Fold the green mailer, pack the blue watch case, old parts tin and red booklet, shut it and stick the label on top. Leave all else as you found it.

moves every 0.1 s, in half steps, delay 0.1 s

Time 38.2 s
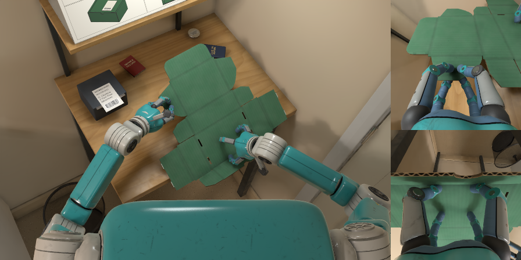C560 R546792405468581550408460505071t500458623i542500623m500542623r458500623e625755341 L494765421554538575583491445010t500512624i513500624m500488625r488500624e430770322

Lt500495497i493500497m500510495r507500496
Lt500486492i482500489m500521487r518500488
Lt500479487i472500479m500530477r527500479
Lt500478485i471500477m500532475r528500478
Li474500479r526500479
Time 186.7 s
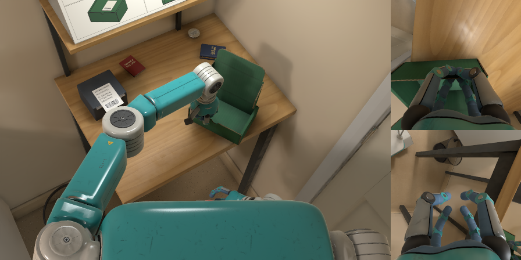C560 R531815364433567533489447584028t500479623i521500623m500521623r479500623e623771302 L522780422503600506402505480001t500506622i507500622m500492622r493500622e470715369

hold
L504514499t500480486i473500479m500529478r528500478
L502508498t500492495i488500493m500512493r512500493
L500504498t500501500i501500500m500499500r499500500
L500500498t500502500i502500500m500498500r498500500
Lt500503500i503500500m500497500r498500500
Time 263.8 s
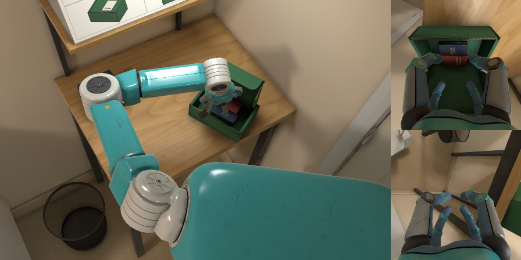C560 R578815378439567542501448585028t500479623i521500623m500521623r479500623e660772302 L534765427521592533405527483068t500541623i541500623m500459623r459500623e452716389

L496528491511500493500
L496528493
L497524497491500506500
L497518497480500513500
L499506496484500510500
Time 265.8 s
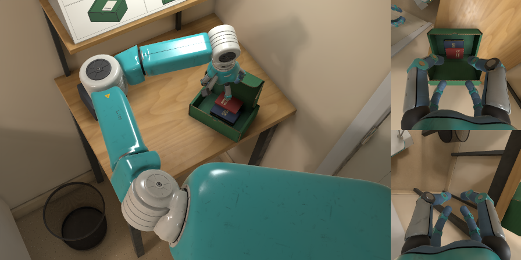C560 R578815378439567542501448585028t500479623i521500623m500521623r479500623e659772302 L535737428511598516403514479061t500537623i538500623m500463623r462500623e464698396

L542506568484500510500
L539510565486500509500
L529518545492500508500
L516526523495500505500
L504530509
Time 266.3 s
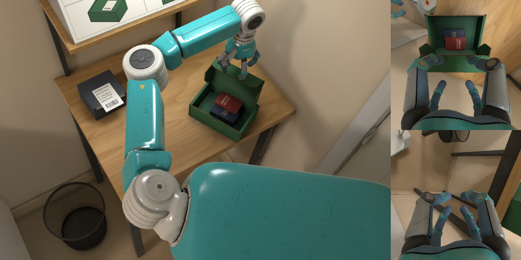C560 R578815378439567542501448585028t500479623i521500623m500521623r479500623e659772302 L544740442502600503402503478062t500537623i538500623m500462623r462500623e484698400

L498532502
L500534498
L497534495
L490530484
L484526473e466514495
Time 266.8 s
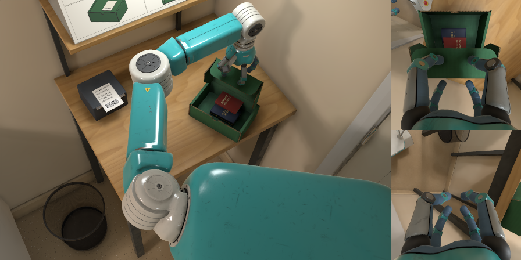C560 R578815378439567542501448585028t500479623i521500623m500521623r479500623e660772302 L544749442502600503402502478062t500537623i538500623m500462623r462500623e482703399

L478524466504500499500e455514494
L477524464507500496500e449518491
L477526464513500493500e437520486
L478526466518500488500
L478528468523500484500
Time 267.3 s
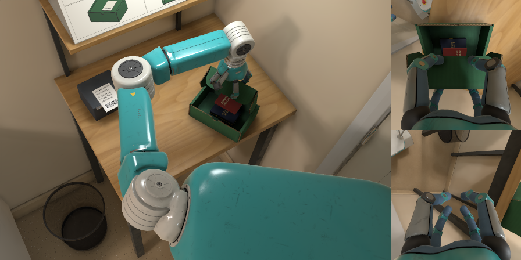C560 R578815378439567542501448585028t500479623i521500623m500521623r479500623e660772302 L539756434506599510403508479062t500537623i538500623m500462623r462500623e468707396

L483524471527500484500
L489514480518500488500
hold
Lr501500499
Li498500499m500502499
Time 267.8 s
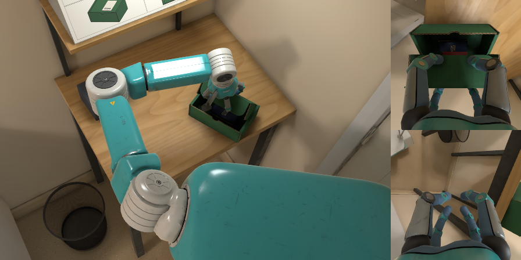C560 R578815378439567542501448585028t500479623i521500623m500521623r479500623e660772302 L536760430516596524404520481063t500537623i539500623m500461623r461500623e459711393

hold
L497506497505498497500r502500500
L493518489516498490500i497500500
L488526482524500486500
L488532482526500486500
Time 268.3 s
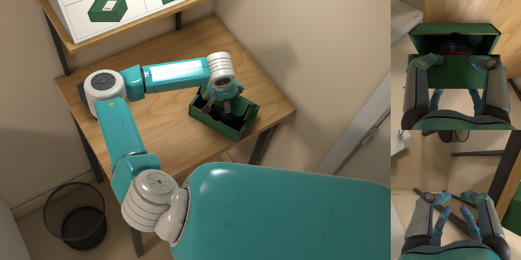C560 R578815378439567542501448585028t500479623i521500623m500521623r479500623e659772302 L535763429520593531405526482062t500538623i538500623m500462623r462500623e454714390

L493532485520500487500
L495530489512500491500
L496530493502500500500m500502501
L497528495488500509500i497500500r502500500
L497520497482500512500
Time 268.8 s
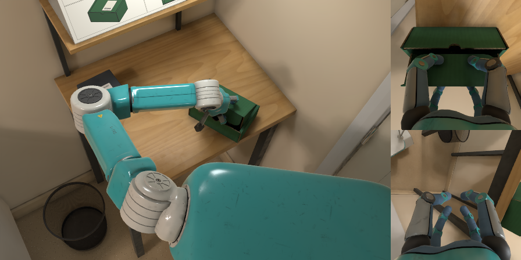C560 R578815378439567542501448585028t500479623i521500623m500521623r479500623e659772302 L534771426526588541407534486063t500538623i538500623m500462623r462500623e450720386

L500508500489500507500
hold
hold
hold
L497500497488500509500
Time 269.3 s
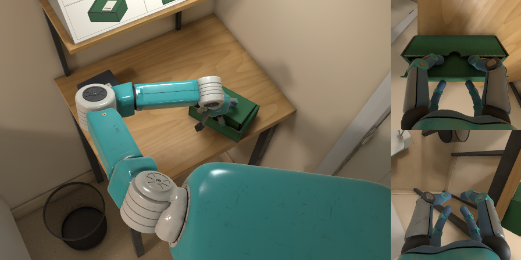C560 R578815378439567542501448585028t500479623i521500623m500521623r479500623e659772302 L533773425522591535406529484063t500538623i538500623m500462623r462500623e451719387

L494498491477500516500
L493500489473500516500
L491508488475500516500i500500499
L493516487484500512500i501500500
L493520487491500506500i502500500
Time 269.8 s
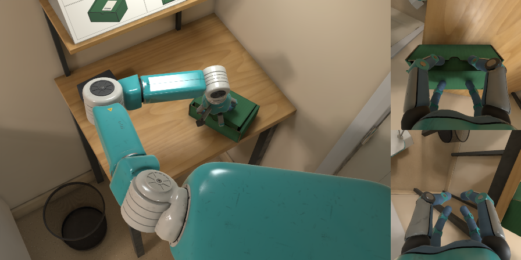C560 R578815378439567542501448585028t500479623i521500623m500521623r479500623e659772302 L532774423511598517403514480063t500538623i536500623m500462624r463500623e457717391

L494516491r500500501
Lm500502499r499500500
hold
hold
L493466497502502502500t500492500i492500500m500508500r509500500
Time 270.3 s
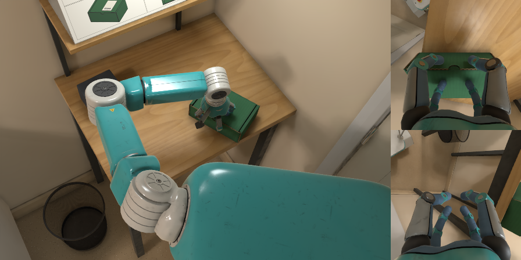C560 R578815378439567542501448585028t500479623i521500623m500521623r479500623e659772302 L531777422509598515403512479061t500538623i537500623m500464623r463500623e457718390

L482440494507502505500t500488500i488500500m500511500r512500500e482460502
L460450497517506511500t500488500i488500500m500511500r512500500
L442482499522512517500t500491500i491500500m500508500r508500500
L435496503527514519500t500494497i491500497m500509497r509500497
L435500503527512519500t500497500i497500500m500502500r503500500
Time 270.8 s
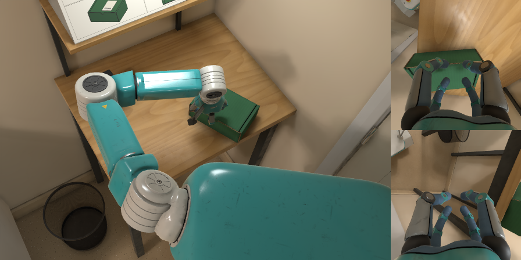C560 R578815378439567542501448585028t500479623i521500623m500521623r479500623e660772302 L519769422500595530401504488033t500523623i523500623m500477622r477500623e449710388

L435502503527512520500t500495498i494500498m500505498r506500498
L434504501529514520500t500488495i484500493m500515493r516500493
L435504503529514520500t500499500i499500500m500501500r502500500
L435502503527514520500t500495498i491500496m500509497r509500496
L435502503527512519500t500507503i508500504m500492504r493500504
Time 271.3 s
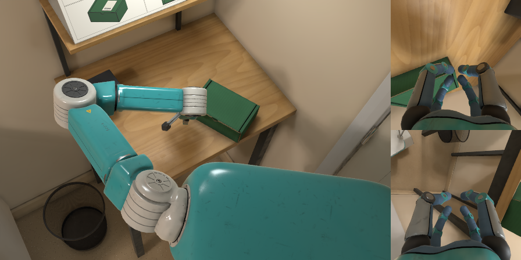C560 R578815378439567542501448585028t500479623i521500623m500521623r479500623e660772302 L503770423490585552401489498017t500516620i514500620m500485619r486500620e438708380

L435502503529512518500t500505503m500494504r493500504
L434504501529514520500r492500504
L434504501527514520500
L434502501527512520500e464494461
L436500498529512518500e466490460
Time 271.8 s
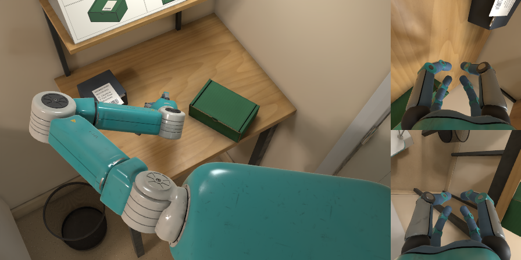C560 R578815378439567542501448585028t500479623i521500623m500521623r479500623e660772302 L485771425484566573405471505028t500521623i520500622m500480623r480500623e427707370

L437500494529514518500e467494456
L438498488527514520500
L436496482527512520500
L439494477529514520500
L440492473529514520500
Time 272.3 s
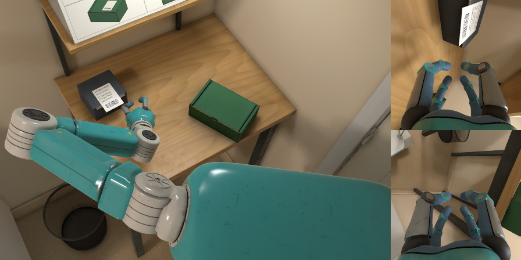C560 R578815378439567542501448585028t500479623i521500623m500521623r479500623e659772302 L467770422484542589412452506028t500521623i521500623m500479623r480500623e418706357

L441490468529514518500
L441490468529514518500
L448490469527512519500
L469494480517508511500
L488496492
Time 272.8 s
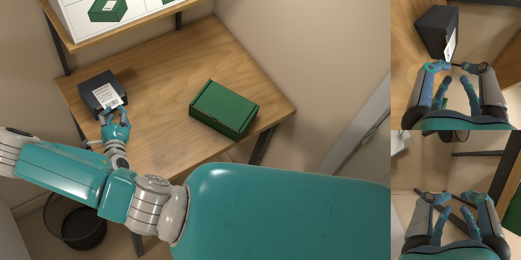C560 R578815378439567542501448585028t500479623i521500623m500521623r479500623e659772302 L453768415490516598423437503028t500521623i521500623m500479623r480500623e414704347

hold
hold
L500518510
L499536521
L498536527
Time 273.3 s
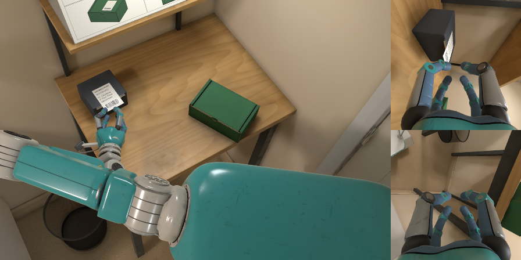C560 R578815378439567542501448585028t500479623i521500623m500521623r479500623e659772302 L452771416491515598423437502028t500521623i521500623m500479623r480500623e414707348

L498522529
L498510529
L496502528e508502517
L498500529
L498500527
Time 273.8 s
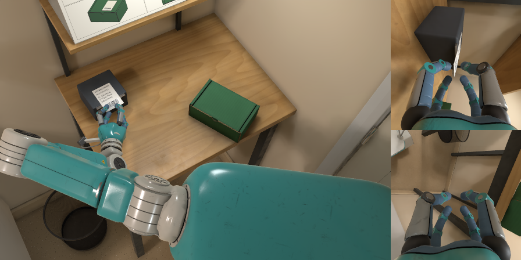C560 R578815378439567542501448585028t500479623i521500623m500521623r479500623e659772302 L451776424491515599423437502028t500521623i521500623m500479623r480500623e417710352

L497498515
L499498504
hold
hold
Lt500494500i496500501m500506500r505500500
hold
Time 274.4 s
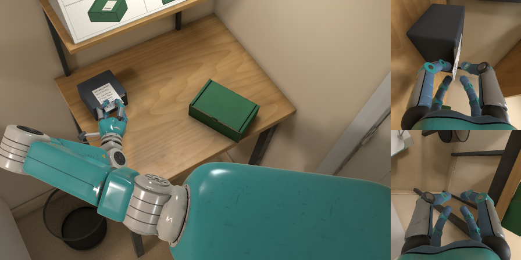C560 R578815378439567542501448585028t500479623i521500623m500521623r479500623e659772302 L451776427491515598423437502028t500521623i521500623m500479623r480500623e417710353

Lt500494500i496500500m500506500r505500500
Lt500494500i494500500m500506500r505500500
Lt500494500i494500500m500506500r505500500
Lt500494500i494500500m500506500r506500500
Lt500494499i494500499m500507499r506500499
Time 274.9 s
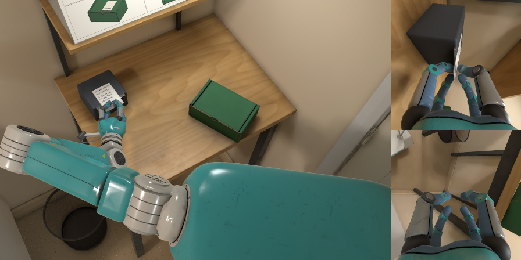C560 R578815378439567542501448585028t500479623i521500623m500521623r479500623e659772302 L451776427491515598423437502008t500510624i513500624m500489624r488500624e417710353

Lt500494499i494500499m500507499r506500499
Lt500499500i494500500r506500500
Li495500500m500501499
Lt500500499r502500499
Lt500493496i493500495m500509495r507500495
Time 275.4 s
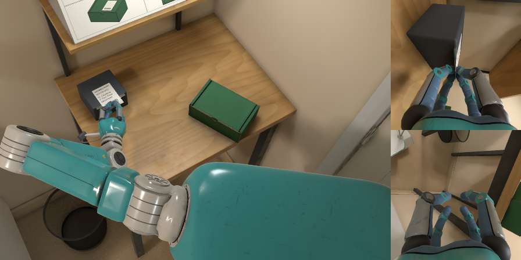C560 R578815378439567542501448585028t500479623i521500623m500521623r479500623e659772302 L451776427491515598423437502004t500509624i508500624m500491624r492500625e417710353

Lt500489494i488500492m500516491r513500492
Lt500486492i483500488m500520488r517500489
Lt500487493i484500490m500519489
hold
hold
Lt500488493m500518489
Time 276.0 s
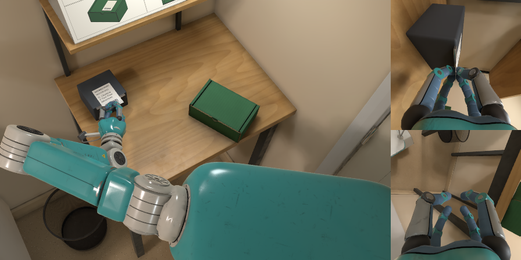C560 R578815378439567542501448585028t500479623i521500623m500521623r479500623e659772302 L451776427491515598423437502000t500507623i507500623m500493624r493500623e417710353

R496492501t500504500i495500500m500496500r504500500 L502496498
R481462506497500497500t500512500i488500500m500488500r512500500 L505490493
R462428515494498493500t500510500i490500500m500490500r510500500 L509484486
R453412519492498492500t500504498i493500497m500493497r507500497 L512480483
R453410519492500492500t500503500i496500499m500496499r504500499 L511478485498500500500
R453412519492500494500t500503499i495500498m500496498r504500498 L518466488493504497500
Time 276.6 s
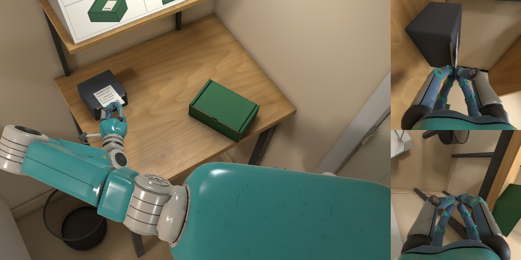C560 R570801381442572538498452587009t500489622i510500622m500511622r489500622e651774312 L453773424491515598423437503000t500507623i507500623m500494624r493500623e416708352

R453412519492498494500t500507497i491500496m500491496r509500496 L526456486490508492500
R455412518494498491500t500501501i500500501m500499501r501500501 L530450487488508491500
R453410519494498491500t500501499i498500499m500498499r501500499 L528452489486508491500
R453410519492498492500t500499501i501500501m500501501r499500501 L517468492490506494500
R456418516492498494500t500503498i496500498m500496498r504500498 L505488497
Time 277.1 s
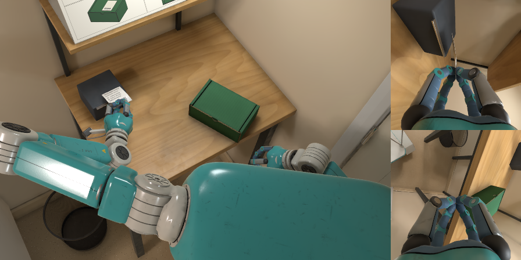C560 R558777386447578533493458590004t500491622i508500622m500508622r492500622e636771335 L460762421498526597419443514000t500507623i507500623m500494624r493500623e414697347

R471448509495500495500t500500501i501500501m500500501r500500501
R490482502t500502499i496500498m500496498r503500498
Rt500502499
Rt500500501i501500501m500500501r500500501
Rt500499501i501500501m500501501
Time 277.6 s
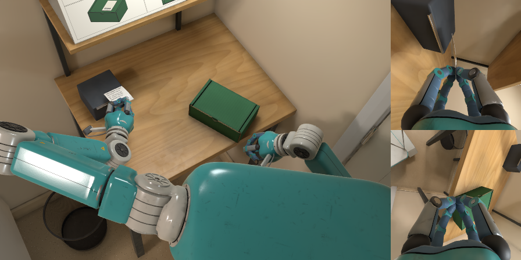C560 R553769388449581530492461592003t500492622i508500622m500508622r492500622e630768341 L460762421499526596419443515000t500507623i507500623m500494624r493500623e414697347

hold
R500496498
R499496496 Li486500491
hold
hold
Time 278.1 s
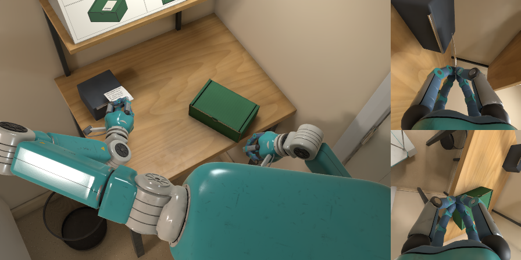C560 R553768388449581530492461592005t500490624i509500623m500509623r491500623e630768341 L460762421499526596419443515000t500507623i507500623m500494623r493500623e414697347

hold
R496496526498500500500 L535498502498516500500
R490494554 L569498505496532499500
R488494566496500501500 L584498510496538499500
R490494566496498501500e490488521 L582496510496536501500e510502524
R492492563496498501500e485472540 L582496508496538501500e513502528
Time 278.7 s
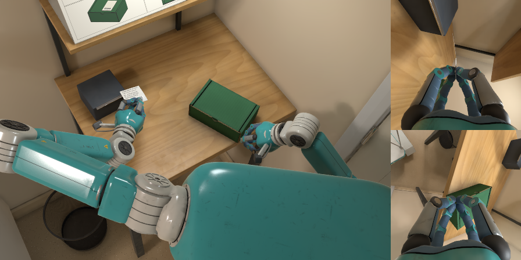C560 R551768399448581528492463593005t500490624i509500623m500509623r491500623e626764348 L475762423520529594424444533000t500507623i507500623m500494623r493500623e415698351

R492490563496500499500 L581498506496538499500e513504528
R490492564496500501500 L582500508496536499500
R489492562496500501500 L582498508496538501500
R491492561496500501500 L582496508496538501500
R491492561496500501500 L582496508496536499500
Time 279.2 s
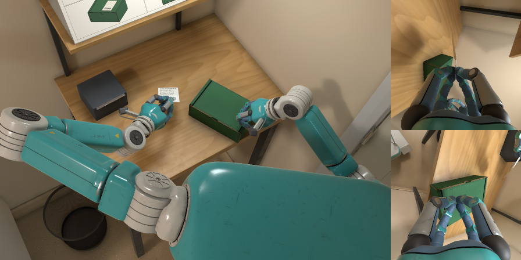C560 R548766418448582524491467594005t500490624i509500623m500509623r491500623e622755359 L500762425553533578443446562000t500507623i507500623m500494623r493500623e419700359

R490494564496500501500 L584498508494536499500
R490492564496500501500 L582498510496538501500
R490492564496500501500 L582498510496538501500e533516544
R489492562496500501500 L582498510496538499500e534520543
R491492561 L582498510496536499500e535536537
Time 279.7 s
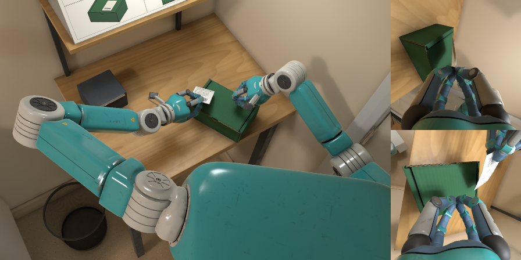C560 R545765433447583520491471595005t500490624i509500623m500509623r491500623e615742369 L521762427575535556465449578000t500506623i507500623m500494623r493500623e427705371

R492492557498500500500 L576498507496534501500e530558522
R494494536 L546498504496522501500
L515498501
R500496498500500500500
hold
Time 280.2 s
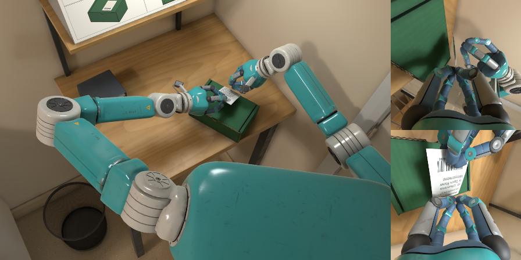C560 R544765443447583518491473596005t500490624i509500623m500509623r491500623e611733374 L534763428584537539482451585000t500506623i507500623m500494623r493500623e432713374

hold
R496506493 L500508498
R494516485 L501518496502498500500
R492520483500498500500 L501522496
R493520485 L500522498500498500500
